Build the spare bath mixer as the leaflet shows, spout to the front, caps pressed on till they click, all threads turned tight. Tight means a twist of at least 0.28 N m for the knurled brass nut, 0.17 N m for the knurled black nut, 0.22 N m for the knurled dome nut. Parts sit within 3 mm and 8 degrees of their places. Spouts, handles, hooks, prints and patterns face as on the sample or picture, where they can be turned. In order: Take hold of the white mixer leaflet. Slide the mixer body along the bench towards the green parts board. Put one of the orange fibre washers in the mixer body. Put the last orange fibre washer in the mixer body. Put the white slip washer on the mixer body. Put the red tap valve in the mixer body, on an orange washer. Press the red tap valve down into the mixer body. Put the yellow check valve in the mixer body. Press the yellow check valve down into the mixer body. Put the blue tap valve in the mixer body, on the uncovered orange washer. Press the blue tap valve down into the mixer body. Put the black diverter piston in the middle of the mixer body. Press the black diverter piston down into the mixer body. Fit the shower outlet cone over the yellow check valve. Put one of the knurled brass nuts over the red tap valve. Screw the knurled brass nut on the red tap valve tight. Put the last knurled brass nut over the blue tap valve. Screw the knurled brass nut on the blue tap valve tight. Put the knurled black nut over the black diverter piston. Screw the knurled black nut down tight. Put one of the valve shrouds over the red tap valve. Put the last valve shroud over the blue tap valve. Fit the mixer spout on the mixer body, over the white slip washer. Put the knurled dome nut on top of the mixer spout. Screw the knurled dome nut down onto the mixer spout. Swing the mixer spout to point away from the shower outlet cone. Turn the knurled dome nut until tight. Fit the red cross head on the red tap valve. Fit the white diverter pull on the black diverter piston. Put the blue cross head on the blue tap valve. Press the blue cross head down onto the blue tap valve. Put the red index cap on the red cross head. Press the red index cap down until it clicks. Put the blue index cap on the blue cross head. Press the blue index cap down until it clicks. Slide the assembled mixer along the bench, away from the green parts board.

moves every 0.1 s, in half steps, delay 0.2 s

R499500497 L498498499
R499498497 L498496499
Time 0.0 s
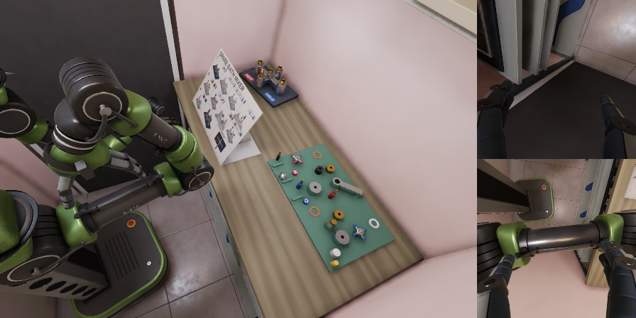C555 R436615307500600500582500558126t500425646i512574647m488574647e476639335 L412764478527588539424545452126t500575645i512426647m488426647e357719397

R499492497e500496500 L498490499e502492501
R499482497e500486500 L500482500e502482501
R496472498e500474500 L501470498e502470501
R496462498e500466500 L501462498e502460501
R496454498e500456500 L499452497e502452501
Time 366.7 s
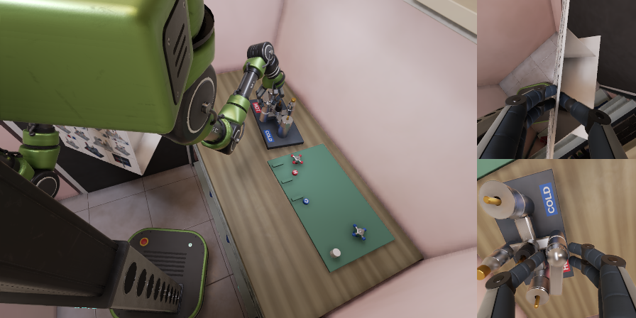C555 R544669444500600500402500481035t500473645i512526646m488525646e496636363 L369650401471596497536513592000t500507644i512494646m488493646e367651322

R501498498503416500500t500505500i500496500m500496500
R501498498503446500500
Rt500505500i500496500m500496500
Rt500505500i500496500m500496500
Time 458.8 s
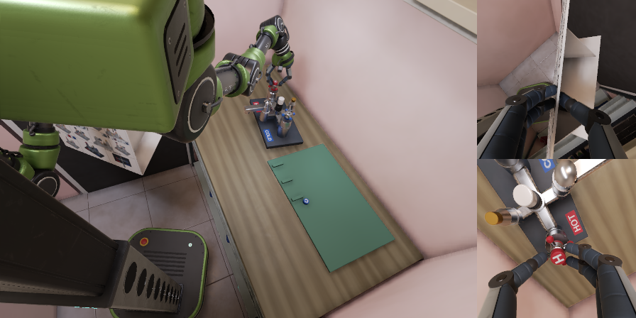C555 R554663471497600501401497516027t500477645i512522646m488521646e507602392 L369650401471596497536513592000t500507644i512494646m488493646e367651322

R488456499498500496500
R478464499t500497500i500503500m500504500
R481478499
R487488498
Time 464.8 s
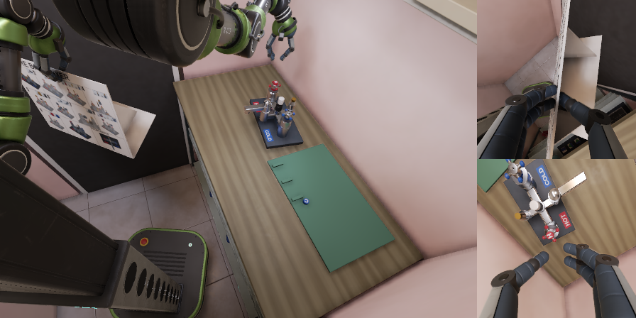C555 R549632472501600500401501516022t500480645i512519647m488519647e503572393 L369619401471596498536513592000t500507644i512494646m488493646e367620322

R549518429530576492500
R553520423534584495500 L500496497
R553522420535586496500
R551524419536586499500
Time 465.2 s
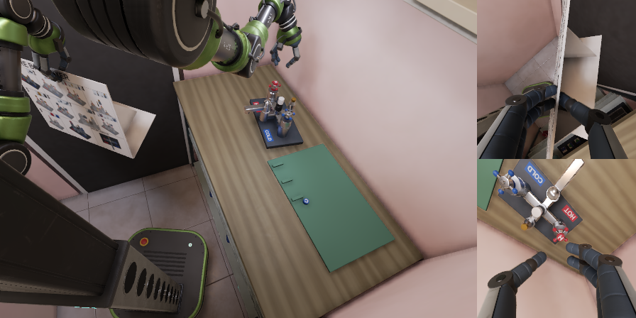C555 R556635464506599513413499549030t500476645i512523647m488523647e504582386 L369619401471596497536513592000t500507644i512494646m488493646e367620322

R547526418537586500500
R545526417538586502500
R542526417538586505500
R541526416540584509500
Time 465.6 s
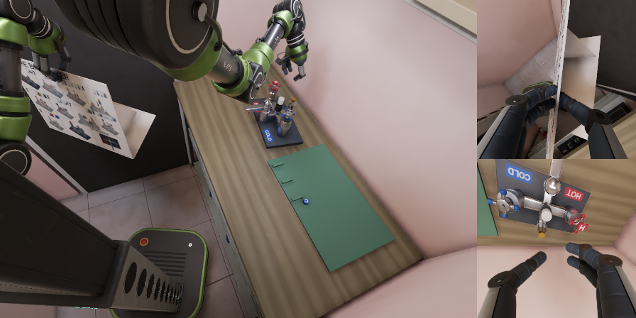C555 R565639451518594528447485583030t500476645i512523647m488523647e506593375 L369619401471596497536513592000t500507644i512494646m488493646e367620322

R541528416541584512500
R538530414542582513500
R536530413543582516500
R533530413542582518500
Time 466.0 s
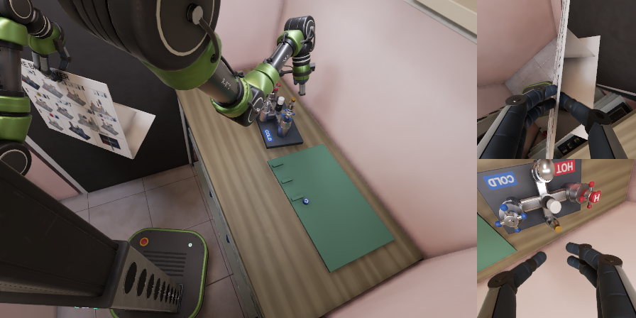C555 R572644438529588538492462592030t500476645i512523647m488523647e507601363 L369619401471596497536513592000t500507644i512494646m488493646e367620322

R530530413542582520500
R529530412542582523500
R527532411544580524500
R524532412543580526500
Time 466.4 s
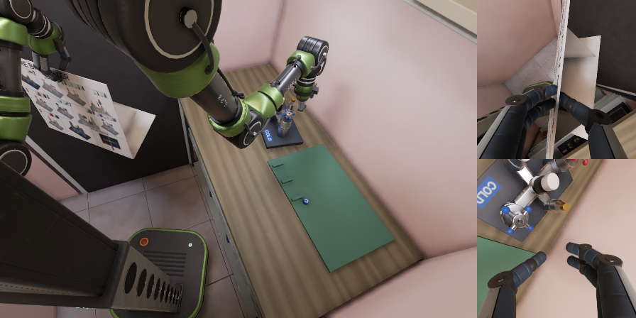C555 R579650422541581543542442569030t500476645i512523647m488523647e506609347 L369619401471596497536513592000t500507644i512494646m488493646e367620322

R522534412542580528500
R519534412539580531500
R519534412541578532500
R516536413540578534500
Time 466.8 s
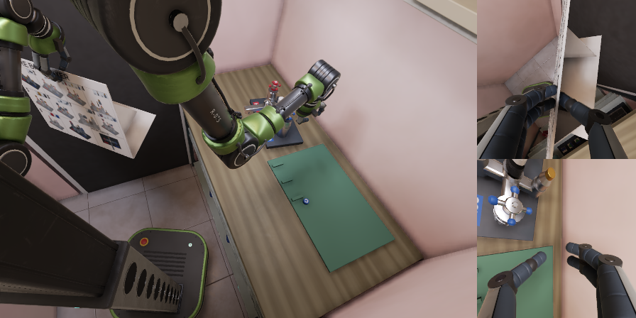C555 R583655410547577542572438533030t500476645i512523647m488523647e504613339 L369619401471596497536513592000t500507644i512494646m488493646e367620322

R513536413537578534500
R509536415536580536500
R506536416533580536500
R505536417532580538500
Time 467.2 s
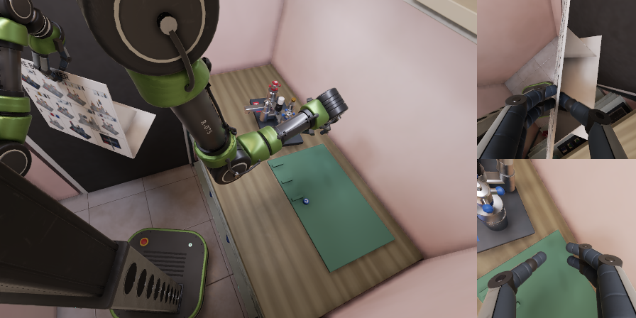C555 R586661396550578537586452484030t500476645i512523647m488523647e499616329 L369619401471596497536513592000t500507644i512494646m488493646e367620322

R502536418529580538500
R501538420528582537500
R498538420525582538500
R497538422522582538500
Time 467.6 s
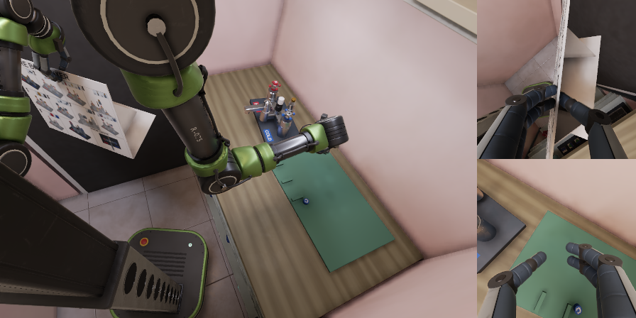C555 R587667382548583529576478439030t500476645i512523647m488523647e494618323 L369619401471596497536513592000t500507644i512494646m488493646e367620322

R496536423521582540500
R495538425519584538500
R493538428515584538500
R490540429511586535500
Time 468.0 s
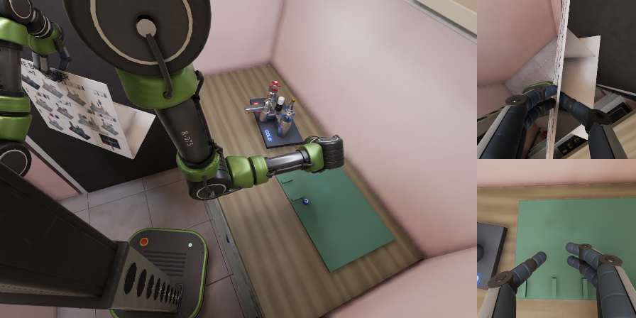C555 R587674369539590519541502409030t500476645i512523647m488523647e489619319 L369619401471596497536513592000t500507644i512494646m488493646e367620322

R489538430509586536500
R487540429506586536500
R486540433504586535500
R486540433501586536500
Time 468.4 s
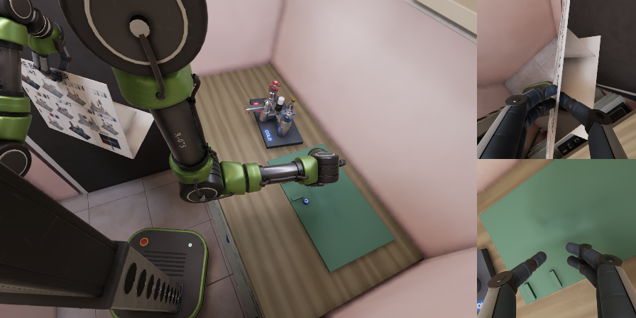C555 R585682356524597508485512402030t500476645i512523647m488523647e485619317 L369619401471596497536513592000t500507644i512494646m488493646e367620322

R486538438500586534500
R485534445498576530500
R488526455498562523500
R492516470498538513500
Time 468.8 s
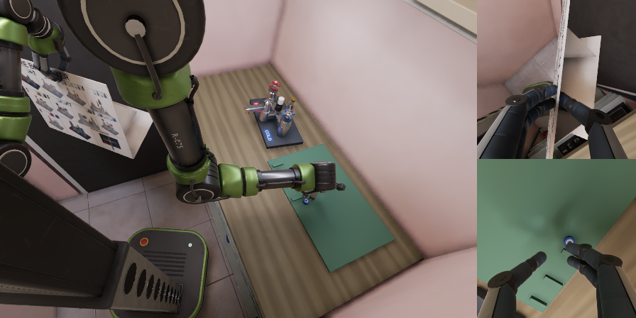C555 R583688346508600502444506418030t500476645i512523647m488523647e484620316 L369619401471596497536513592000t500507644i512494646m488493646e367620322

hold
R497502493499506502500
hold
R498498499
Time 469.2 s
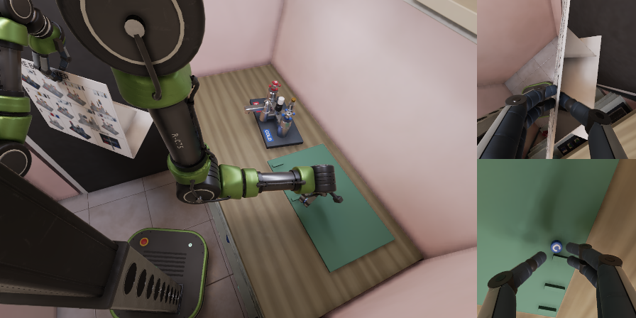C555 R581691342500600500427500432030t500476645i512523647m488523647e484620316 L369619401471596497536513592000t500507644i512494646m488493646e367620322

hold
hold
hold
hold
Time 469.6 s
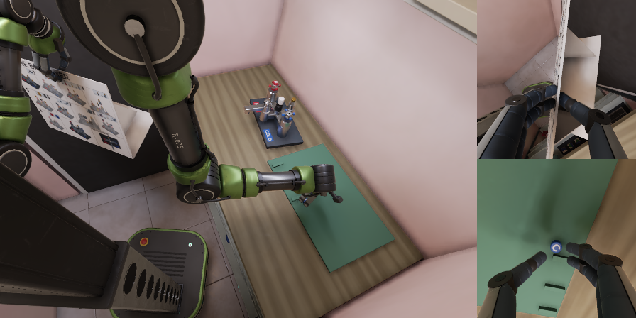C555 R581691342500600500426500432030t500476645i512523647m488523647e484620316 L369619401471596497536513592000t500507644i512494646m488493646e367620322

hold
hold
R498508499500496500500
R500520500500492500500
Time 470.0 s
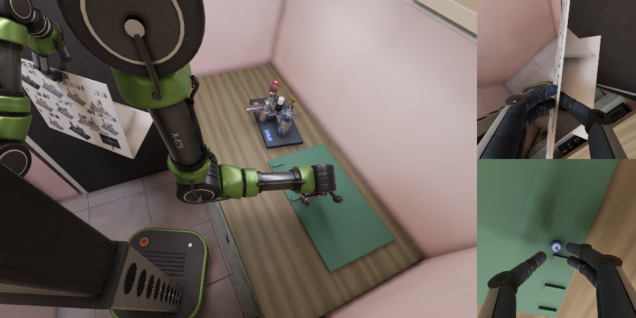C555 R581691342500600500426500432030t500476645i512523647m488523647e484620316 L369619401471596497536513592000t500507644i512494646m488493646e367620322

R501530498
R501536498500494500500
R500534497
R498528499
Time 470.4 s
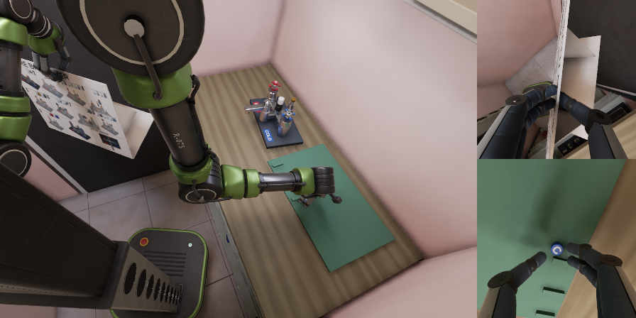C555 R582694342500600500429500430030t500476645i512523647m488523647e485619317 L369619401471596497536513592000t500507644i512494646m488493646e367620322

R497516498
hold
hold
R500500497t500504500i500496500m500495500
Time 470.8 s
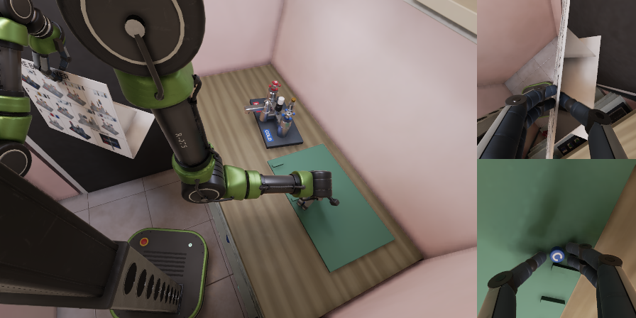C555 R582699342500600500429500429030t500476645i512523647m488523647e487619317 L369619401471596497536513592000t500507644i512494646m488493646e367620322

Ri500495500
Rt500505500i500495500m500494500
Rt500505500i500495500m500494499
Rt500505500i500495500m500493499
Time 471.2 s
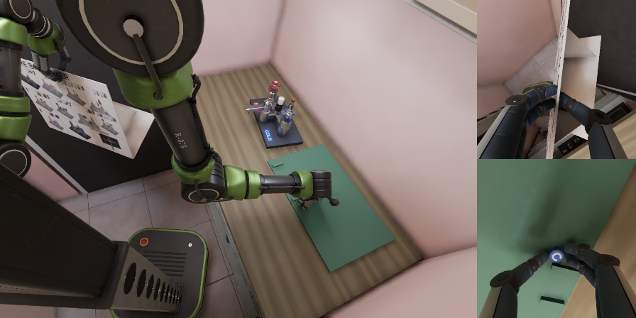C555 R581699342500600500429500429024t500479645i512519647m488522647e487619317 L369619401471596497536513592000t500507644i512494646m488493646e367620322

Rt500505500i500495500m500494499
Rt500499500i500499500m500495500
Rt500502499i500497499m500499500
Rt500506498i500494498m500496499
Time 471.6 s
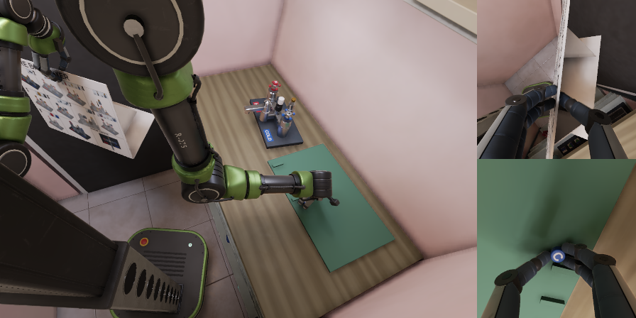C555 R582699342500600500429500429016t500483646i512516647m488516647e487619317 L369619401471596497536513592000t500507644i512494646m488493646e367620322

Rt500511496i500492497m500494497
Rt500512496i500492497m500493497
Ri500491497m500493497
hold
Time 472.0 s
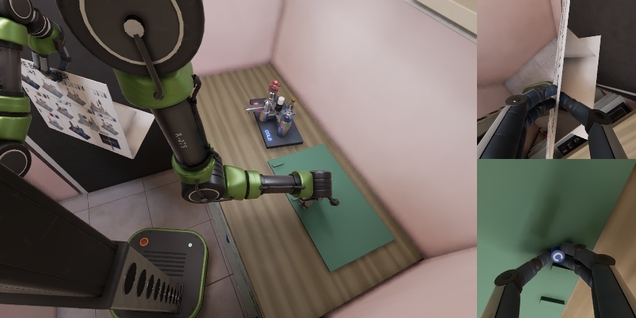C555 R582699342500600500429500429014t500484645i512515647m488515646e487619317 L369619401471596497536513592000t500507644i512494646m488493646e367620322

Rm500492497
hold
hold
R499470502
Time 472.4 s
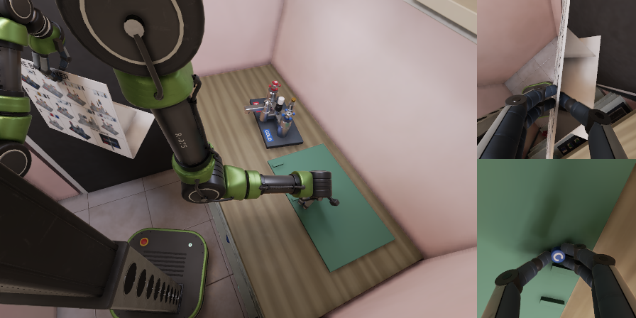C555 R582699342500600500429500429013t500485645i512515647m488515646e487619317 L369619401471596497536513592000t500507644i512494646m488493646e367620322

R500440510502494501500
R505414541500470500500
R507410576499440502500
R509412607499418502500
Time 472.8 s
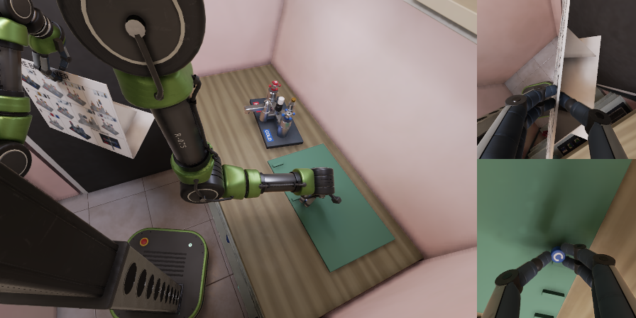C555 R582694343500600500431500428013t500485645i512515647m488515646e486619317 L369619401471596497536513592000t500507644i512494646m488493646e367620322

R507418623500406503500
R502422630500404503500
R496426633502402501500
R486430635502404501500
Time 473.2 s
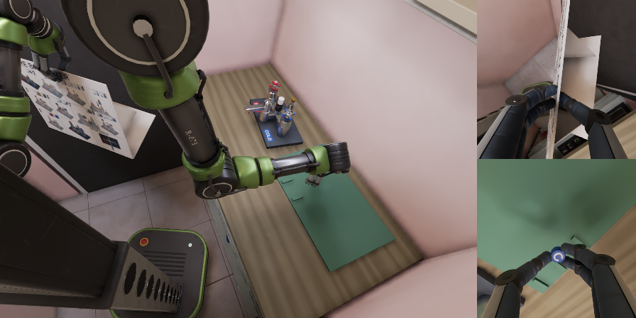C555 R583680360500600499469498405013t500485645i512515647m488515646e493618320 L369619401471596497536513592000t500507644i512494646m488493646e367620322

R478434637502404501500
R469438638500404503500
R465442637499402502500
R457446639500402500500
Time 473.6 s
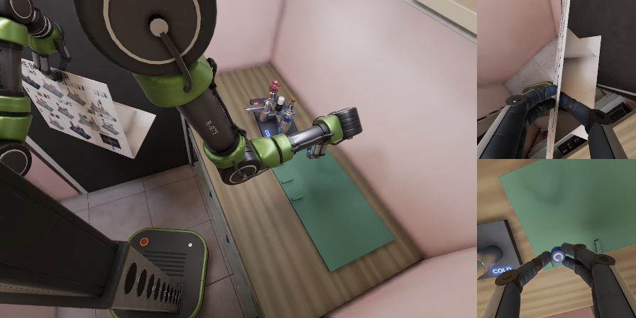C555 R581669383500600498523498403013t500485645i512515647m488515646e505614328 L369619401471596497536513592000t500507644i512494646m488493646e367620322

R451450637500404500500
R442458636502404501500
R436466629499408502500
R439482609500422500500
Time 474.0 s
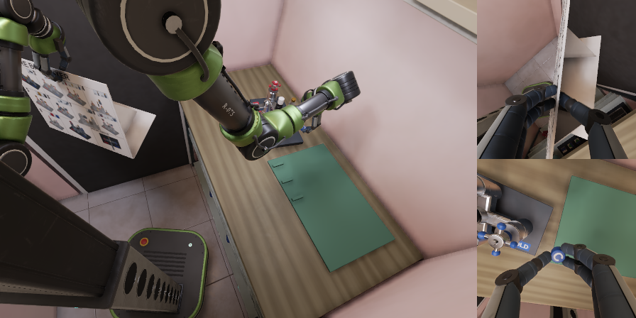C555 R574660406502600497572497430013t500485645i512515647m488515646e515607342 L369619401471596497536513592000t500507644i512494646m488493646e367620322

R450496583500440500500
R468504548502464501500
hold
hold
